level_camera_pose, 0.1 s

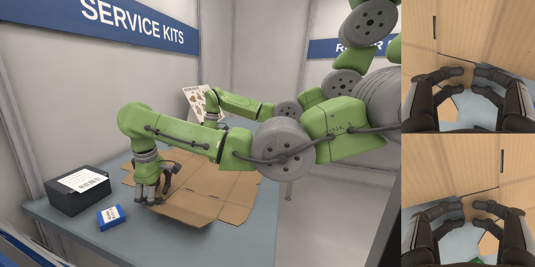R 27 347 786, -13 98 -16, -57 -21 -80, 14, tips 18 -16 130, 18 15 131, -18 15 131, -18 -15 131. L -134 346 461, 5 98 21, -28 21 -94, 14, tips 18 16 130, 18 -15 131, -18 -15 131, -18 14 131. Base. Camera 1207, 0 31 95, 100 2 0
R507587446487598484443479420014t500500500i500500500m500500500r500500500 L467587365505598521472521406014t500500500i500500500m500500500r500500500 B500500500

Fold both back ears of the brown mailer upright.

R506585445488596475444473422014t500501500 L467585366513596525472528408013t500499500r500501500
